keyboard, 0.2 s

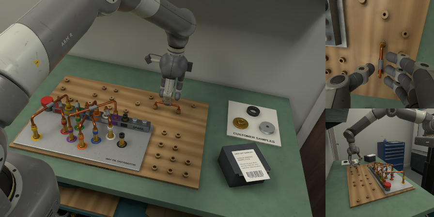R 87 676 852, -2 99 -10, 19 10 98, 21, tips 0 -23 176, 30 21 178, 0 21 178, -30 21 178. Base. Camera 758, 6 65 75, 100 -9 0

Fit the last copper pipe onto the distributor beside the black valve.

> a1 f3
